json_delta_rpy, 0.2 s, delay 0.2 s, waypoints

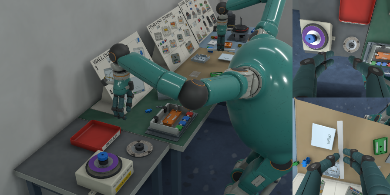R 323 -506 102, 0 -1 -100, -23 97 -1, 7, tips 0 -12 146, 12 12 147, -12 11 147. L 427 477 221, 0 0 -100, 0 -100 0, 36, tips 0 27 146, 12 -26 147, -12 -26 147. Base. Camera -175 1494 955, 39 -78 -50, -91 -42 -5

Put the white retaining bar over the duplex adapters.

{"right": {"position": {"x": -3.8, "y": 117.1, "z": 0.6}, "rotation": {"roll": 0.6, "pitch": -0.1, "yaw": 12.3}, "grip": 0.00, "thumb": {"thumb_x": 0.0, "thumb_y": 11.6, "thumb_z": -4.8}, "index": {"index_x": 0.0, "index_y": -8.8, "index_z": -3.6}, "middle": {"middle_x": 0.0, "middle_y": -10.1, "middle_z": -3.8}}, "left": {"position": {"x": -0.1, "y": 0.0, "z": 0.7}, "grip": 0.29, "thumb": {"thumb_x": 0.0, "thumb_y": -0.2, "thumb_z": -0.7}, "index": {"index_x": 0.0, "index_y": 0.1, "index_z": 0.2}, "middle": {"middle_x": 0.0, "middle_y": 0.0, "middle_z": 0.2}}, "base": {"forward": 0.0, "left": 0.3, "turn_left": 0.0}}
